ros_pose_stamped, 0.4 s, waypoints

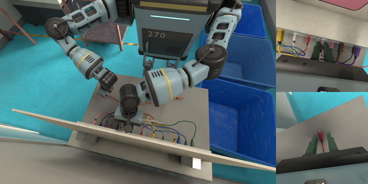R 378 -330 50, -8 -43 -90, -99 17 1, 30. L 593 -95 164, 41 0 -91, 0 -100 0, 13. Base. Camera 675 -13 765, -42 -12 -90, -21 98 -3
right_pose: {position: {x: 0.3777, y: -0.3300, z: 0.0501}, orientation: {x: 0.628, y: -0.745, z: 0.142, w: 0.173}}
right_gripper: {position: 0.0296}
left_pose: {position: {x: 0.5934, y: -0.0949, z: 0.1637}, orientation: {x: -0.977, y: 0.001, z: -0.211, w: 0.002}}
left_gripper: {position: 0.0126}
base: {forward: 0.0000, left: 0.0000, turn_left: 0.000}

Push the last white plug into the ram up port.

right_pose: {position: {x: 0.3800, y: -0.3305, z: 0.0488}, orientation: {x: 0.628, y: -0.745, z: 0.141, w: 0.173}}
left_pose: {position: {x: 0.5921, y: -0.0945, z: 0.1624}, orientation: {x: -0.975, y: 0.005, z: -0.224, w: -0.004}}
left_gripper: {position: 0.0010}
base: {forward: 0.0008, left: -0.0002, turn_left: 0.000}
